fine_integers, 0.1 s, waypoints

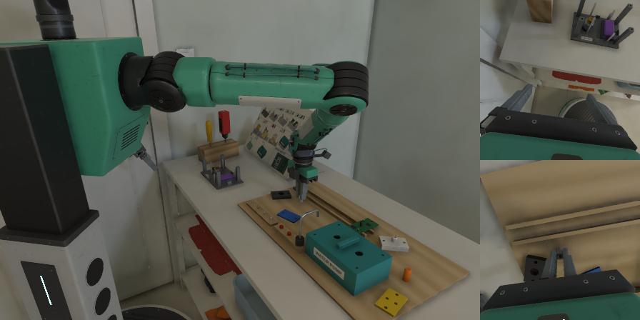R 373 -572 35, -1 0 -100, -78 -63 0, 13. L 450 35 96, 33 -41 -85, -78 -62 0, 110. Base. Camera -644 -571 610, 90 19 -40, 20 -98 -3
37348,-57185,3549,28342,-13523,-133,1266,44982,3493,9606,25387,-12220,7223,11000,0,0,0

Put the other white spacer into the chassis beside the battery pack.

37377,-57116,4036,28338,-13515,-100,23,44955,3523,9619,25374,-12154,7018,11000,1,4,6
